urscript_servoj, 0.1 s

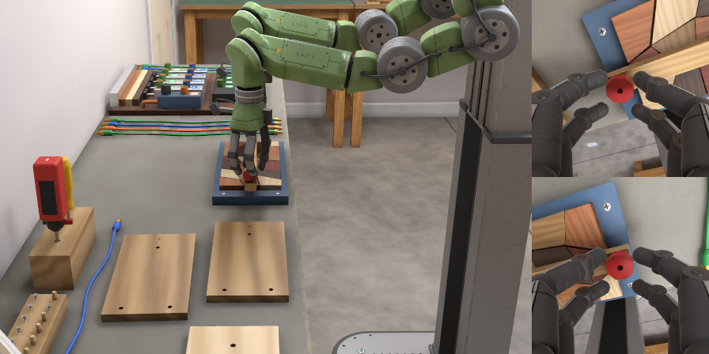R joints -3 -30 78 54 135 127 -118, 453 -178 86, 0 0 -100, -24 -97 0, 24, tips 19 -20 146, 18 20 147, -18 20 147, -18 -20 147. L joints -11 -31 84 46 42 -123 120, 452 129 86, 0 0 -100, -39 -92 0, 23, tips 18 19 147, 18 -20 147, -18 -20 147, -18 20 146. Torso joints 806. Base. Camera 424 1557 679, 0 -92 -40, -100 0 0
servoj([-0.0512, -0.5226, 1.3628, 0.9368, 2.3556, 2.2166, -2.0635]) # right
rq_move(207) # right
set_thumb([0.019, -0.020, 0.146]) # right
set_index([0.018, 0.020, 0.147]) # right
set_middle([-0.018, 0.020, 0.147]) # right
set_ring([-0.018, -0.020, 0.147]) # right
servoj([-0.1834, -0.5401, 1.4651, 0.8049, 0.7390, -2.1425, 2.1002]) # left
rq_move(208) # left
set_thumb([0.018, 0.019, 0.147]) # left
set_index([0.018, -0.020, 0.147]) # left
set_middle([-0.018, -0.020, 0.147]) # left
set_ring([-0.018, 0.020, 0.146]) # left
set_torso([0.806])
set_base([0.000, 0.000, 0.0000])

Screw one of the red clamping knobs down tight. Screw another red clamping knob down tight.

servoj([-0.0512, -0.5350, 1.3906, 0.8880, 2.3864, 2.1652, -2.4076]) # right
servoj([-0.1820, -0.5554, 1.5025, 0.7462, 0.7050, -2.0842, 2.4414]) # left
rq_move(209) # left
set_middle([-0.018, -0.020, 0.146]) # left
